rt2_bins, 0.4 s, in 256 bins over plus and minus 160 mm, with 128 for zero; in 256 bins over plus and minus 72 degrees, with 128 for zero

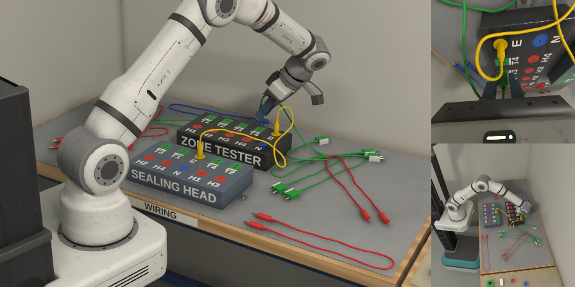R 646 61 102, -14 54 -83, -97 -24 1, 24. Base. Camera -632 -1001 805, 65 63 -43, 70 -71 2

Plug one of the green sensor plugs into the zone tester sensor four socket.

0 128 128 125 128 128 128 255 128 128 128
